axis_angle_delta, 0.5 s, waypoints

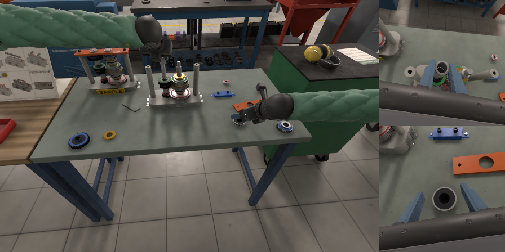R 698 -287 54, 67 24 -70, 34 -94 0, 73. L 885 32 230, 70 -12 -70, -18 -98 0, 26. Base. Head -6 45. Camera 143 -11 576, 69 -7 -72, -10 -100 0

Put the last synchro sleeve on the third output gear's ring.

right position: -0.1 0.1 -3.5
left position: 0.0 -0.1 -5.4; rotation: 0.17 -0.82 -0.54 0.1; gripper: 0.0
base: 0.0 0.0 0.0
